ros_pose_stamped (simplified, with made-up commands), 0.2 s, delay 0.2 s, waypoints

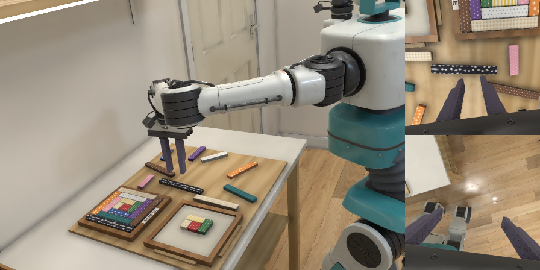R 316 -197 251, 0 0 -100, 0 -100 0, 128. L 457 414 62, -1 0 -100, 87 50 -1, 35. Camera -473 916 669, 75 -50 -43, -59 -80 -11
right_pose: {position: {x: 0.3156, y: -0.1970, z: 0.2514}, orientation: {x: 1.000, y: 0.000, z: -0.001, w: 0.001}}
right_gripper: {position: 0.1280}
left_pose: {position: {x: 0.4570, y: 0.4143, z: 0.0625}, orientation: {x: -0.501, y: -0.865, z: 0.003, w: 0.004}}
left_gripper: {position: 0.0345}

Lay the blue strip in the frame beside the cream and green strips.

right_pose: {position: {x: 0.3156, y: -0.1975, z: 0.2514}, orientation: {x: 1.000, y: -0.004, z: -0.001, w: 0.001}}
left_pose: {position: {x: 0.6071, y: 0.3654, z: 0.0525}, orientation: {x: -0.494, y: -0.870, z: -0.001, w: 0.001}}
